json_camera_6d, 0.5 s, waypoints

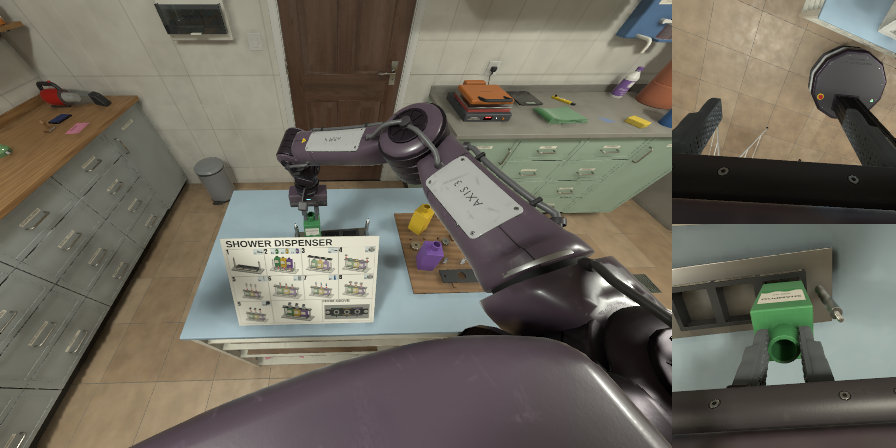R -83 -26 753, 0 61 79, -100 4 -4, 26. L -543 152 256, 0 62 79, 95 -24 18, 110. Base. Head -17 52. Camera 753, 0 -61 -79
{"right": {"position": [-0.083, -0.026, 0.753], "rotation": [0.056, 0.788, -0.613, -0.998, 0.043, -0.036], "gripper": 0.026}, "left": {"position": [-0.543, 0.152, 0.256], "rotation": [-0.299, -0.752, 0.587, 0.954, -0.236, 0.184], "gripper": 0.110}, "base": [0.000, 0.000, 0.000], "head": [-0.304, 0.906]}

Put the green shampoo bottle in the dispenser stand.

{"right": {"position": [-0.081, -0.027, 0.753], "rotation": [0.056, 0.788, -0.613, -0.998, 0.042, -0.037], "gripper": 0.000}, "left": {"position": [-0.542, 0.152, 0.256], "rotation": [-0.299, -0.752, 0.587, 0.954, -0.235, 0.185], "gripper": 0.110}, "base": [0.000, 0.000, 0.000], "head": [-0.301, 0.906]}
